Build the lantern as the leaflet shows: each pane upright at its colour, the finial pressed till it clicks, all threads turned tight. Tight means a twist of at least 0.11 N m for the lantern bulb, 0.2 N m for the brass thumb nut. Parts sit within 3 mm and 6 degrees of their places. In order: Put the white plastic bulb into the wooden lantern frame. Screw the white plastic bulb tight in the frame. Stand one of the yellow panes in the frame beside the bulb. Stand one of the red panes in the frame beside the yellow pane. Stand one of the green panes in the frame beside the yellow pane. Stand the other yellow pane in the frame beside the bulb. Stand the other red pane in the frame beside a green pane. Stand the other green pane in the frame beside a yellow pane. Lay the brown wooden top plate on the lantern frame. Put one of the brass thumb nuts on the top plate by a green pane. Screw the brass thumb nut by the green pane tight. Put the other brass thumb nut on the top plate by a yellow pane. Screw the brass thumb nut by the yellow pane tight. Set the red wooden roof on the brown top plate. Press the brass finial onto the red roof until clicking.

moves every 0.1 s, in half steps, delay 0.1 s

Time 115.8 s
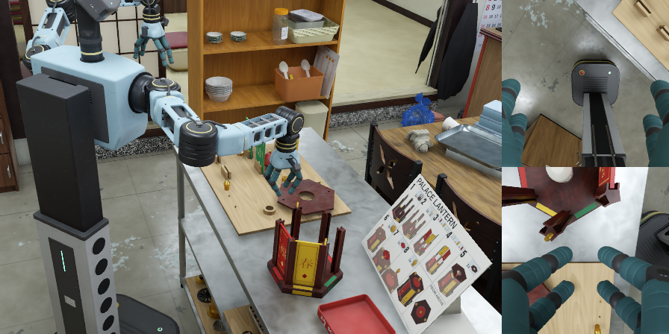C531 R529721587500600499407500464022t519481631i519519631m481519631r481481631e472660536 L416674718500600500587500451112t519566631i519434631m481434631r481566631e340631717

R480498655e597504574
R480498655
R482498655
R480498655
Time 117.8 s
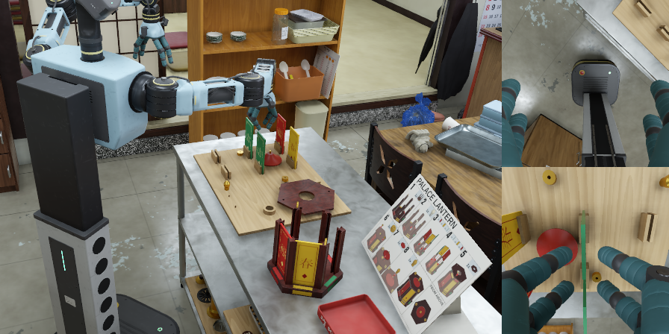C531 R517731706500600499407499464022t519481631i519519631m481519631r481481631e501665631 L415674719500600500587500451112t519566631i519434631m481434631r481566631e339630717

hold
hold
R498500498
hold
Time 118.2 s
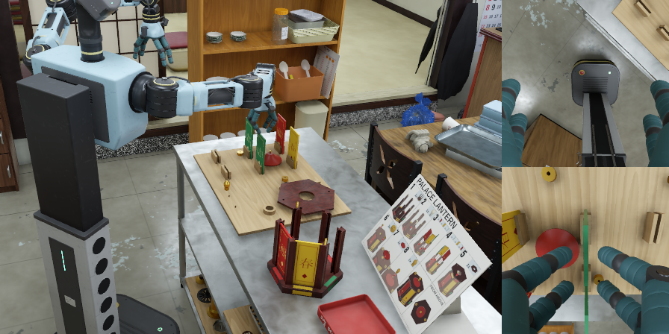C531 R517734706500600500407500464022t519481631i519519631m481519631r481481631e500666632 L415674718500600500587500451112t519566631i519434631m481434631r481566631e339630717

R498508496t500503499i500496499m500497499r500503499
R498524496t500508497i500489496m500489496r500511496
R498540496t500503499i500495499m500496499r500504499
R498550496500500502500t500507497i500489496m500489496r500511496
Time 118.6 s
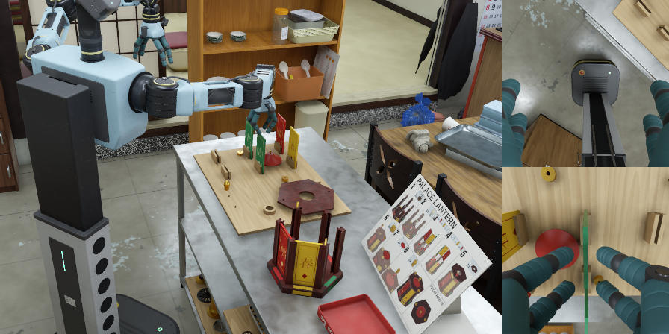C531 R517736706500600500407500464016t519484630i519516630m481516630r481484630e500667632 L415674718500600500587500451112t519566631i519434631m481434631r481566631e339630717

R498544496t500500501i500499500m500499500r500501500
R498526496t500506498i500491497m500491497r500509497
Rt500496502i500507503m500506503r500493503
R498502498r500492504
